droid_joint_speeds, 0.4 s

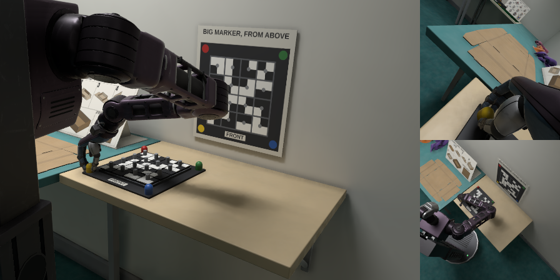R joints 68 27 -99 111 57 -46 17, 373 71 21, -5 -3 -100, 25 97 -4, 13, tips 13 25 104, 20 50 105, 4 52 104, -9 36 47, -19 35 42. Torso joints 641. Base. Camera -483 -465 404, 94 21 -28, 23 -97 6

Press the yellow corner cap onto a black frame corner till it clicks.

[0.00, -0.01, 0.00, -0.01, 0.00, 0.00, 0.00, 0.70, -0.005, -0.076, 0.022, 0.006, 0.047, 0.011, 0.002, 0.043, 0.009, 0.000, 0.000, 0.000, 0.000, 0.000, 0.000, 0.000, 0.000, 0.000, 0.000]
